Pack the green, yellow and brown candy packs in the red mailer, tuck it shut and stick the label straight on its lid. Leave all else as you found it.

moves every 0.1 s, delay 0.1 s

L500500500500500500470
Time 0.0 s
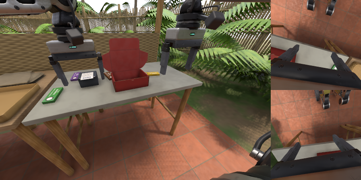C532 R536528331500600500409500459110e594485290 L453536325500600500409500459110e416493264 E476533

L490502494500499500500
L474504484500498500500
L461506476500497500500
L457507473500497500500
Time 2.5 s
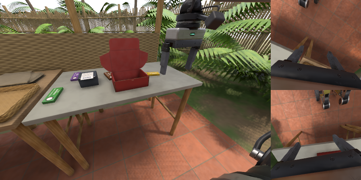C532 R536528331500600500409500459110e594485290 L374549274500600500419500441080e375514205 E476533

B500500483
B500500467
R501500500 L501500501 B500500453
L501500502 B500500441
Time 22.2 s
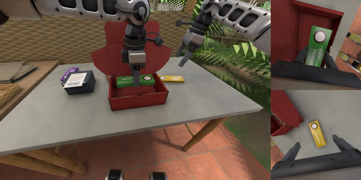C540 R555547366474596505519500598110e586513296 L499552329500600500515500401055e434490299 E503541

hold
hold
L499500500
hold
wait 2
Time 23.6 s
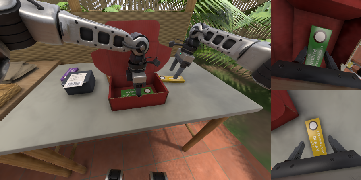C540 R553569367474597501505500600080e587523297 L500573331500600499516499401055e436500304 E503541

R498518500 L500507500
R498515501 L500502500
R499509500
hold
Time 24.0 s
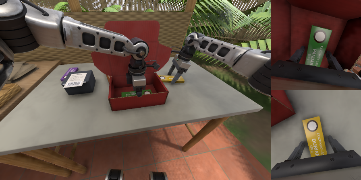C540 R552576368475597501505500600080e587527298 L501576331500600499516499401074e436501305 E503541

R500500500
R500500500500500500460
R500500500500500500460
R500500500500500500460
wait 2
R500500500500500500460
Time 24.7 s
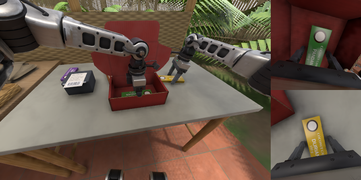C540 R552577367475597502505500600063e587527297 L500576331500600499516499401074e436501305 E503541

R500500500500500500460
R500500500500500500490
R500500500500500500490
R500500500500500500490
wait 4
R502487499 L500483501e500489495
R505473496 L499465501
R508463487500499501500 L498456500
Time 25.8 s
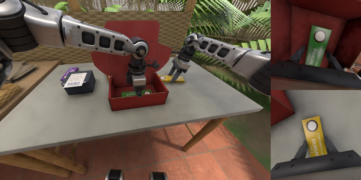C540 R553575367475597501505500600054e587527297 L500574331500600499516499401074e436500304 E503541

R511462479500498501500 L493458499500499500507
R514461472500497500500 L478466494500493500500
R515460467499497500500 L462477486500487500500
R511461463499496500500 L453487482500484500500
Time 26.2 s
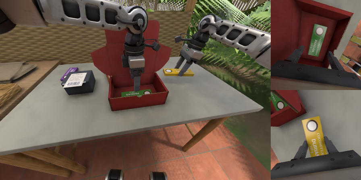C540 R557559359474597501502499600054e596520292 L496556330500600500520500402081e431492299 E503541

R504464463499496500500 L449492481500484501500e454490476
R486474466500496500500 L448494480499483501500e454493472
R467485471500495500500 L448494480499483500500
R454497479499495500500e492496506 L447495480500483500500
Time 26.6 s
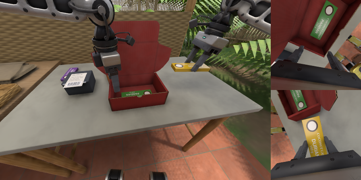C540 R558544344474597500497499600054e604515284 L475552322500600500543500410081e411488289 E503541

R448505486499496500500e485496512 L447495480500483501500
R447509489499497501500e481498515 L447495480499484501500
R447510490500497501500e478498516 L447494481499484501500
R447510490500497500500e475499517 L447494482499483501500
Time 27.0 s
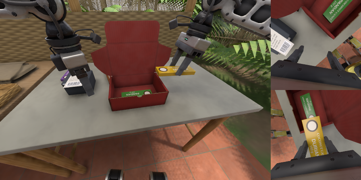C540 R537545336475597497491500600054e599514288 L452549313501600500564500423081e391492274 E503541

R448509490500497500500 L448494486500481501500
R449509491500497501500 L453493503500478501500e479525480
R451509492500497501500 L461492523499475501500
R460508493500497500500 L478492541499476501500
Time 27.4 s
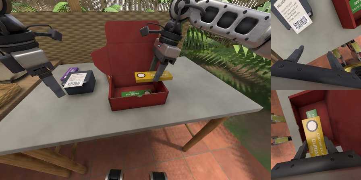C540 R514550332475597496486500599054e587513296 L431546309501600501583500444081e378503260 E503541

R471506494500498500500 L494493552500480501500
R485503497 L503494556500482501500
L506496557500483501500
R500499500 L512500556501482501500e537485538
